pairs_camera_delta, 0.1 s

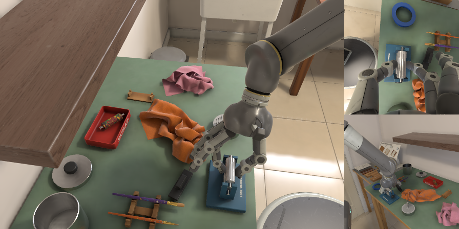R 149 133 683, -22 91 35, -97 -23 0, 18, tips 0 -22 176, 30 94 176, 0 20 178, -30 95 176. Camera 677, -2 -68 -73

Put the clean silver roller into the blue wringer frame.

position x=+0 y=+7 z=+7 rotation rx=+0.1 ry=-0.1 rz=+0.0 grip=-14 thumb thumb_x=+0 thumb_y=+11 thumb_z=-3 index index_x=+0 index_y=+0 index_z=+0 middle middle_x=+0 middle_y=-17 middle_z=-6 ring ring_x=+0 ring_y=+0 ring_z=+0
